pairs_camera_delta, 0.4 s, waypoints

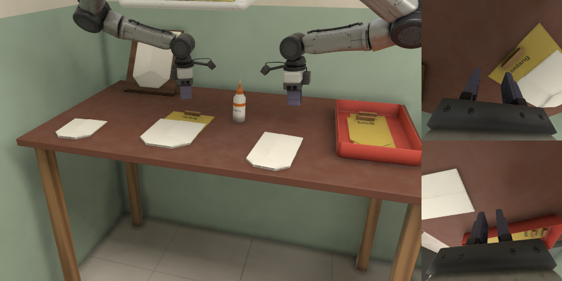R 271 -130 1229, 10 90 42, 37 -42 83, 19. L -91 -174 1389, 2 87 48, 10 48 -87, 42. Base. Camera 516, 0 -90 -43

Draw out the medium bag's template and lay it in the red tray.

R: position x=-164 y=+15 z=-30 rotation rx=+4.6 ry=+8.0 rz=+9.1 | L: position x=+24 y=+25 z=-30 rotation rx=-3.1 ry=+22.4 rz=+12.9 | base forward=+0 left=+0 turn_left=+0.0
